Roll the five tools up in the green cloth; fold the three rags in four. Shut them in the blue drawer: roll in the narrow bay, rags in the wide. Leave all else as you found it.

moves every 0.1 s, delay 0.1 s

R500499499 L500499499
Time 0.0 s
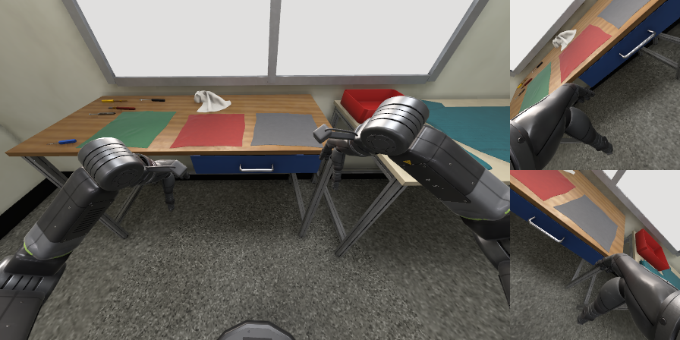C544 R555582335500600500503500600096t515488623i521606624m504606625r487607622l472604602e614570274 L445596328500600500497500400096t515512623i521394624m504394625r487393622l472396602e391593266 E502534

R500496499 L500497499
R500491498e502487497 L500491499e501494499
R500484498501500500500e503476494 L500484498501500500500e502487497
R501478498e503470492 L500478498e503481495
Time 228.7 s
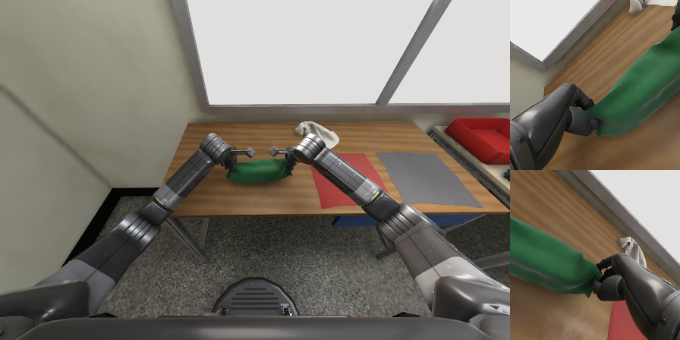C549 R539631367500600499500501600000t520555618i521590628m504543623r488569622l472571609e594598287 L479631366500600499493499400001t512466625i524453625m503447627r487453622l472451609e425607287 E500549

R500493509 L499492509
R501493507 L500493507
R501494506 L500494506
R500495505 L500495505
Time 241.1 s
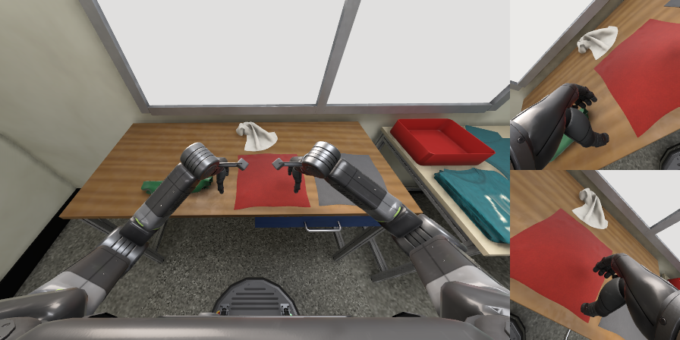C549 R538624343500600493495507600070t515504625i521590626m504589625r487590621l473591609e598600280 L473624342500600493497493400069t515495624i521411625m504411625r487411622l472410609e415612278 E500549

B500468500
B500475501
B501484500
B501493500
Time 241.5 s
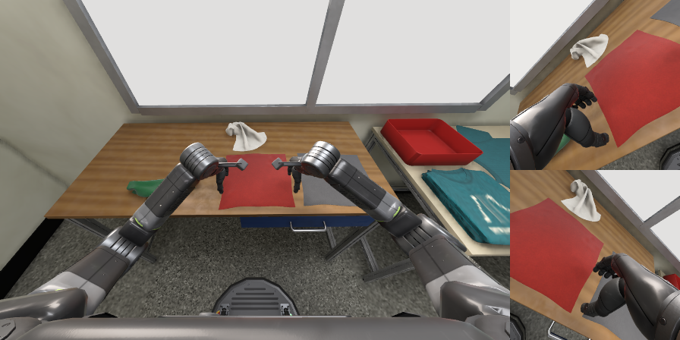C549 R538624343500600493495507600070t515504625i521589626m504589625r487590621l473591609e599600280 L472624342500600493497493400069t515495624i521411625m504411625r487411622l472410609e416612278 E500549

hold
hold
hold
hold
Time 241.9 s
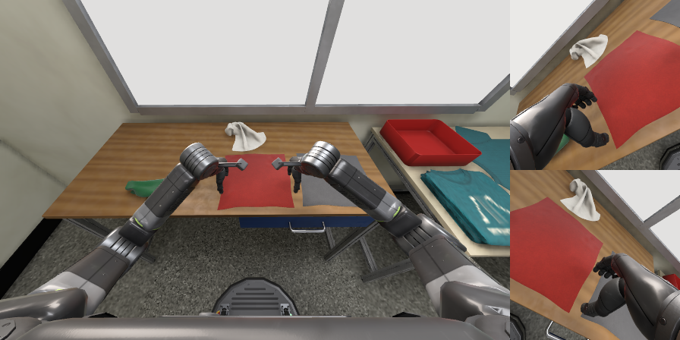C549 R538624343501600493495507600070t515504625i521590626m504589625r487590621l473591609e602600280 L473624342500600493497493400069t515495624i521411625m504411625r487411622l472410609e418612278 E500549

hold
hold
hold
hold
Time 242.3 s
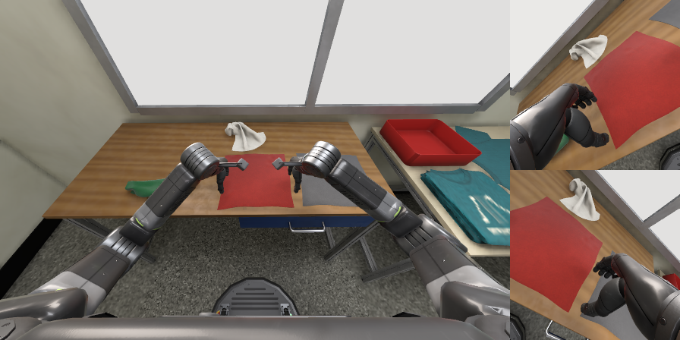C549 R538624343501600493495507600070t515504625i521590626m504589625r487590621l473591609e601600280 L473624342500600493497493400069t515495624i521411625m504411625r487411622l472410609e418612278 E500549

R498502497t500503500i500499499m500496500r500496500l500496500 L499502496t500495500i500504500m500504500r500503500l500503500
R497505494t500509500i500494499m500490500r500490500l500491500 L500505493t500489500i500510500m500510500r500509500l500508500
R496509490t500511500i500490500m500488500r500488500l500490500 L500509490t500487500i500512500m500512500r500511500l500510500
R495512488t500511500i500487500m500490500r500489500l499493499 L500512488499500500500t500499500i500503500m500504500r500506500l500504499
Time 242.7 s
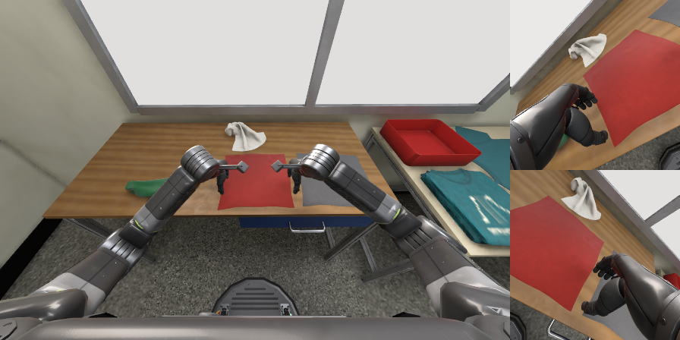C549 R538626341501600493495507600059t515510625i521586625m504582625r487583622l473583610e601601279 L473626340500600493497493400056t515488624i521418625m504417625r487417622l473417610e418613277 E500549

R494516485499500500500t500503500i500495500m500495500r500495500l499498499 L500516484t501494500i500503500m500501500r500506500l500503499
R493518483t500503500i500495500m500497500r500497500l500498500 L500519482t501500500i500502500m500502500r500502500l500500499
R492521482499500500500t500499500i500499500m501500500 L500521482499501500500t500496500i500505500m500505500r500504500l500503500
R493521484499501500500t500505499i500496500m500498500 L499521483t500501500i500501500m500502500
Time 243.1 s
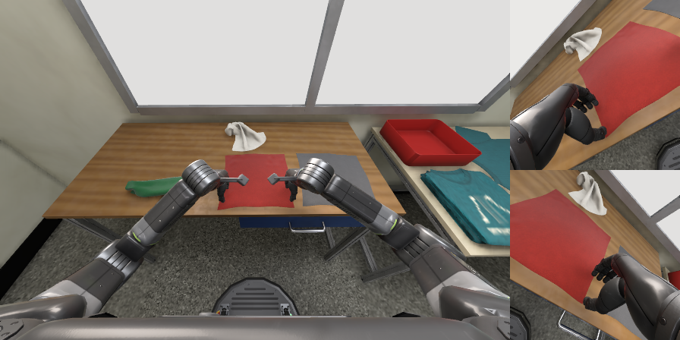C549 R535633335501600492495508600044t515517625i521576625m504575625r487575622l472578609e601604276 L473634334500600492497492400046t515483624i521422625m504422625r487423622l473421609e416616271 E500549

R495521489t500502500i500499500m500499500l500499500 L499520489t500491499i500505500m500501500
R497518494t500505500i500497500m500498500 L500519494t500499500i500502500m500501500
R499514498t500500501i501500500m500501500 L500515498t500495500i500503500m500502500
R500511500t500499500m500501500 L500510499t500502500i500499500
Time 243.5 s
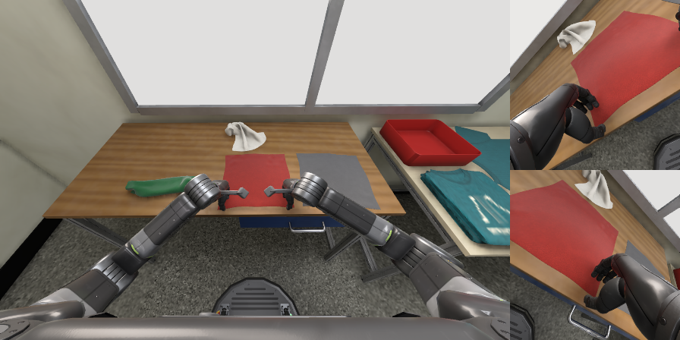C549 R533642331501600491496509600038t515520624i521573625m504573625r488575622l472577609e601608272 L473642330500600491497491400039t515479624i521426625m504424625r487425622l473423609e414618264 E500549

Rt500499500i500501500 L500505500t500501500
R500501499
hold
hold
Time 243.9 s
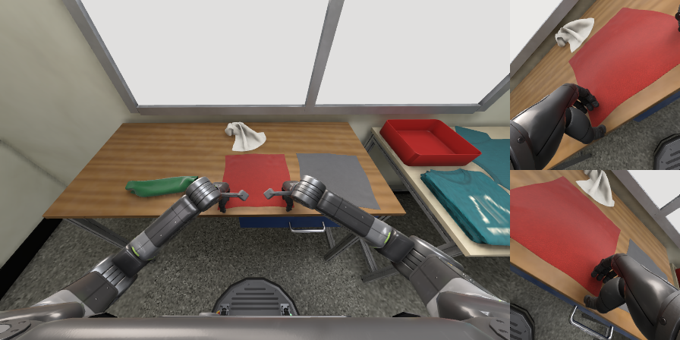C549 R533644331501600491496509600040t515519625i521574625m504575625r488575622l472577609e601609270 L473644330500600491497491400040t515480624i521426625m504426625r487425622l473423609e414619263 E500549

hold
R500500500 L500500499
R500501500
L500501499
R499501499
R499501499 L499501500
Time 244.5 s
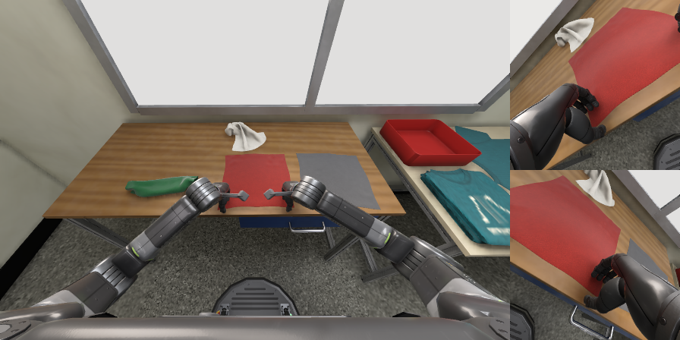C549 R533645331501600491496509600040t515519625i521574625m504575625r488575622l472577609e601609270 L473645330500600491497491400040t515480624i521426625m504426625r487425622l473423609e414619262 E500549

R500501499 L499501500
R500501500 L500501499
R500501500 L500501499
hold
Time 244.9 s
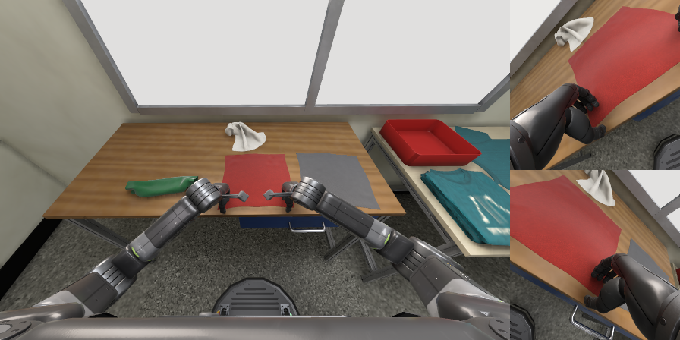C549 R533645331500600491496509600040t515519625i521574625m504574625r488575622l472577609e601609270 L473645330500600491497491400040t515480624i521425625m504426625r487425622l473423609e414619262 E500549

L500501500
hold
hold
R500501498500500500500 L500501498
R501501495i501501500 L500501495500500500500
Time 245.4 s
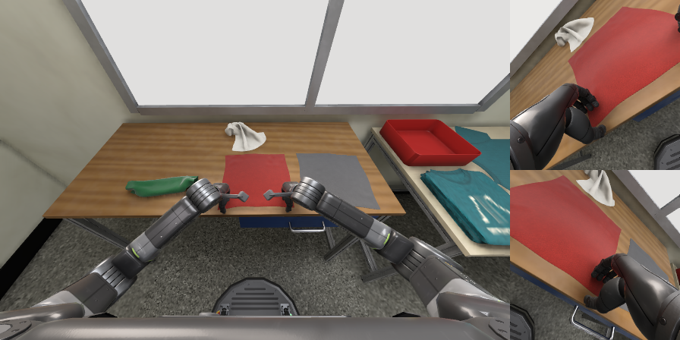C549 R533645331500600492496508600040t515519625i521574625m504574625r488575622l472577609e601609270 L473645330500600492497492400039t515480624i521426625m504426625r487425622l473423609e414619262 E500549

R501501492 L500501493i500501500
R500501490500500500500 L500501491500500500500
R500501488 L500501489502500500500
R500501487501500500500m500500501 L500502488504500500500
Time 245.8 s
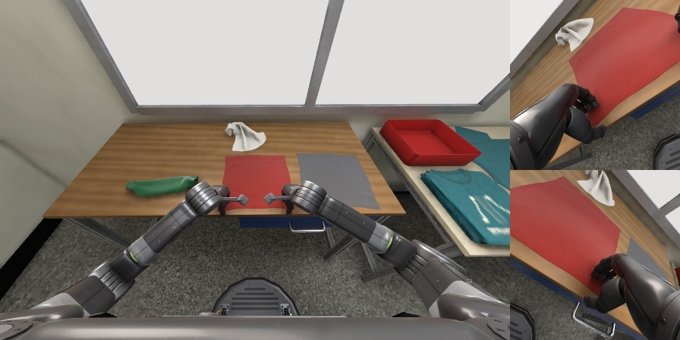C549 R533645328500600493496507600040t515519625i521575625m504575625r488575622l472577609e601610268 L473645327500600493497493400040t515480624i521426625m504426625r487425622l473423609e413620260 E500549

R500502488505500500500 L500503489508500500500
R500503490510500500500 L499504491511500500500
R500504491513500501500i499500500m500499500 L499504492513500500500
R500505492514500501500 L500504493513500499500m500500501
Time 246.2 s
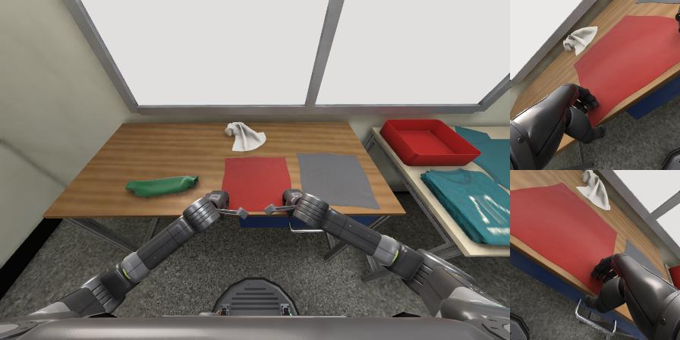C549 R533646325500600503496497600041t515519625i522575625m504575626r488575622l472577609e604611263 L473646324500600506497506400040t515480624i521426625m504426625r487425622l473423609e410621254 E500549

R501505492514500500500 L500505493513500499500
R500505493513500500500 L500505494513500500500
R500505494514500501500m500498500 L500505494514500500500
R500505494514500501500 L500505494514500499500i500499500
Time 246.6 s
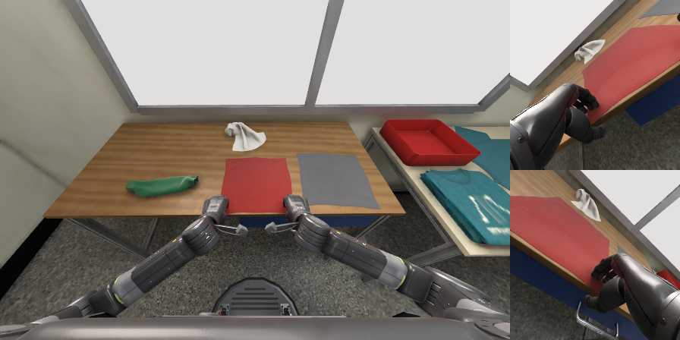C549 R533647323499597524496476597041t515519625i521575625m504575626r488575622l472577609e606613255 L473648322500596526497526404040t515480624i521426625m504424626r487425622l473423609e407621244 E500549

R500505494514500501500e504502482 L499505494513500499500e495499479
R500505494514500501500 L499505495513500499500m500502499e496499481
R500505495514500500500 L500505496514500499500e499500480
R500505495514500500500 L500505495514500500500e501500480
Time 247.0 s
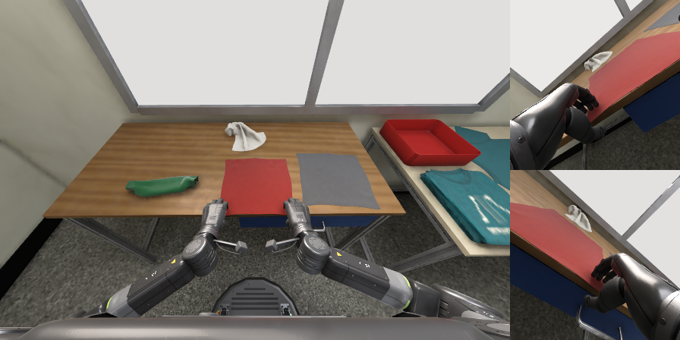C549 R533649321498590544497456590040t515519625i521575625m504575626r488575622l472577609e608614247 L473649321502589545497545411040t515480624i521425625m504425626r487425622l473423609e405621235 E500549

R500505495514500501500m499498499 L500505495514499500500e502500481
R500505496514500501500 L500505496513500499500m500502500e503500483
R500505497514500501500 L500505497514500499500e503501485
R499505497514500501500 L499505498514500500500
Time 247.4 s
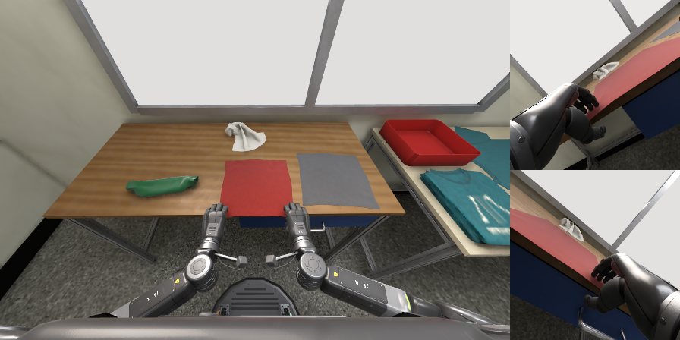C549 R533651320498579562497438579040t515519625i521575625m503574625r488575622l472577609e607615240 L473651319502578562498562422040t515480624i521425625m504425625r487425622l473423609e405621227 E500549

R499505497514500500500 L500505497513500500500
R499505497514500500500 L500504497513500499500
R500505497514500501500m501499500 L500504498514500499500
R500504498513500501500 L500504498513500499500
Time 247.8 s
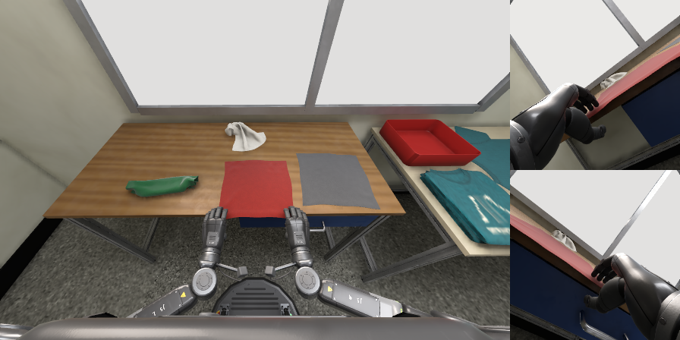C549 R533652319497564577497423564040t515519625i521575625m503574625r488575622l472577609e605617236 L473652318502564577498577436040t515480624i521425625m504426626r487425622l473423609e407622223 E500549

R499503498512500501500 L500504499511500500500m499502499
R500503499510500500500 L500503499510500500500
R500502500507500500500 L500502500507500500500
R500501500505500500500 L500502500505500499500m500501499
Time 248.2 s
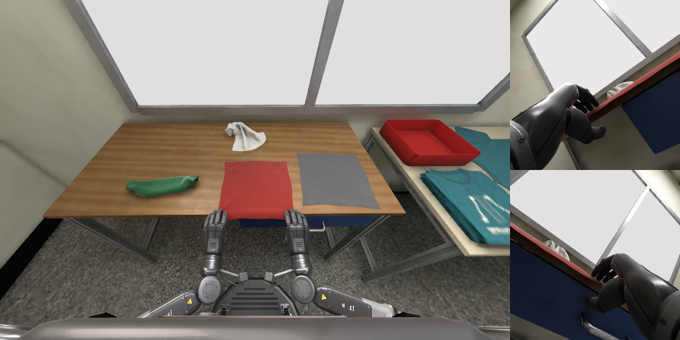C549 R533653318497550586498413550040t515519625i521575625m504574625r488575622l472577609e602619235 L473653318503550587498587450040t515480624i521425625m503426625r487425622l473423609e409623224 E500549

R500501500
L500500500501500500500
R500500501500500500500 Lm501502500
hold
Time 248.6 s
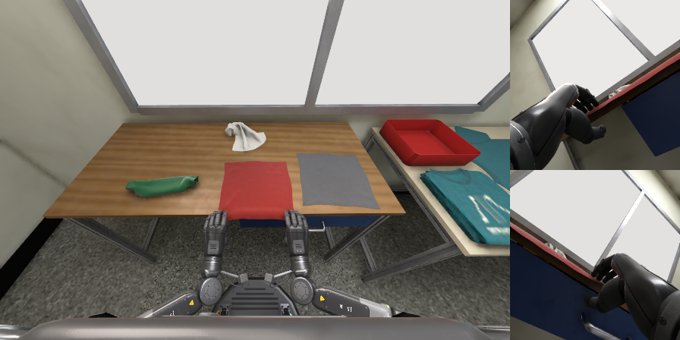C549 R533653318497547588498412547040t515519625i521575625m504574625r488575622l472577609e601620236 L473653318503547588499588453040t515480624i521425625m503426625r487425622l473423609e409623225 E500549

hold
hold
R500501502 L499501502
R500502503 L499501503
hold
